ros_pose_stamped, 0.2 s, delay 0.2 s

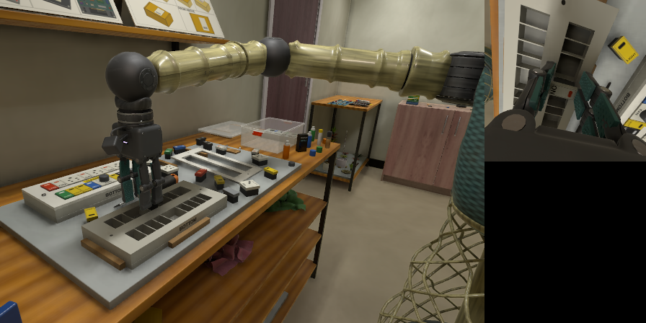R 890 -180 863, -1 -1 -100, 68 -73 0, 41. Base. Camera 841 388 1138, -26 -91 -34, -97 25 5
pose: {position: {x: 0.8899, y: -0.1800, z: 0.8633}, orientation: {x: 0.931, y: 0.365, z: -0.006, w: 0.001}}
gripper: {position: 0.0406}
base: {forward: 0.0000, left: 0.0000, turn_left: 0.000}

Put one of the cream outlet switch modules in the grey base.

pose: {position: {x: 0.8900, y: -0.1805, z: 0.8588}, orientation: {x: 0.931, y: 0.365, z: -0.006, w: 0.001}}
gripper: {position: 0.0317}
